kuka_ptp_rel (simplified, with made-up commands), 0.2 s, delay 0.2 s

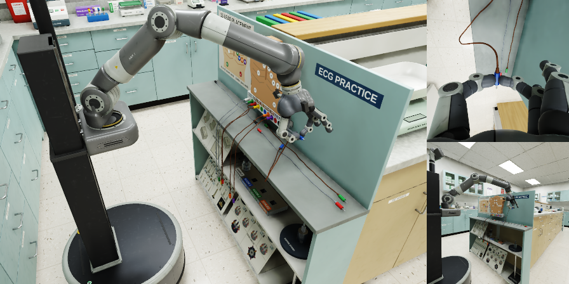R joints 28 41 -21 68 1 68 -69, 633 -465 991, 24 -14 -96, 97 1 24, 4, tips 0 -16 158, 30 94 176, 0 11 160, -30 95 176. Torso joints 683. Base. Camera 4 -1159 1580, 33 76 -56, 91 -42 -2

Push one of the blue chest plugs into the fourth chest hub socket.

PTP_REL {A1 1.81, A2 4.29, A3 0.43, A4 -3.01, A5 0.15, A6 -0.32, A7 -0.74}
GRIP(0.0)
SET_thumb({thumb_x 0.0, thumb_y 1.0, thumb_z -1.0})
SET_middle({middle_x 0.0, middle_y -1.0, middle_z -1.0})
